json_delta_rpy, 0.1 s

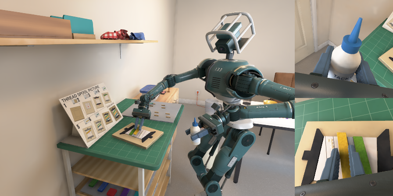R 617 110 51, 30 69 -65, 92 -39 1, 18. L 405 427 172, 91 14 -39, 15 -99 0, 38. Base. Camera 659 1065 550, -10 -95 -31, -99 11 0

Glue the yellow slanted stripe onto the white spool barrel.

{"right": {"position": {"x": 0.0, "y": 0.1, "z": -3.3}, "grip": 0.00}, "left": {"grip": 0.26}}
